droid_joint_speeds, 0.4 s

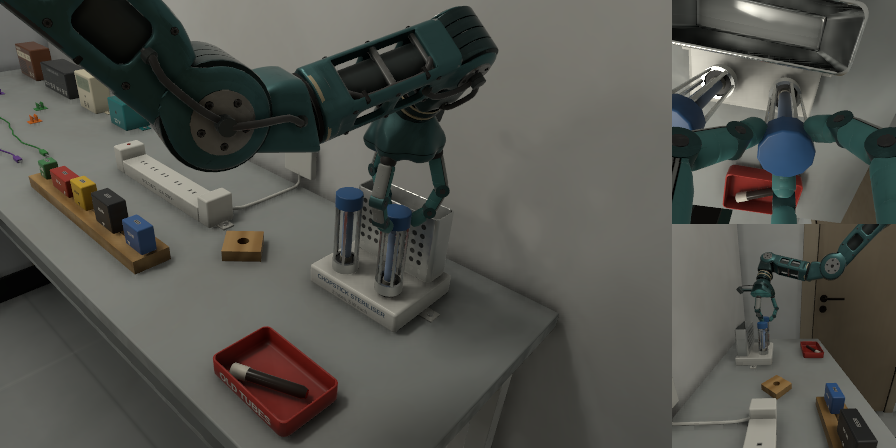R joints -26 34 69 41 -99 100, 485 275 1001, 0 0 -100, 41 -91 0, 32, tips 0 -23 151, 22 13 151, -22 13 151. Torso joints 832. Base. Camera 355 -341 1352, 7 86 -51, 100 -6 4

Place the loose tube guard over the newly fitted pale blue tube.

[-0.17, -0.38, 0.66, -0.86, 0.89, 1.98, 0.80, 0.000, 0.000, 0.000, 0.000, 0.000, 0.000, 0.000, 0.000, 0.000, 0.000, 0.000, 0.000, 0.000]
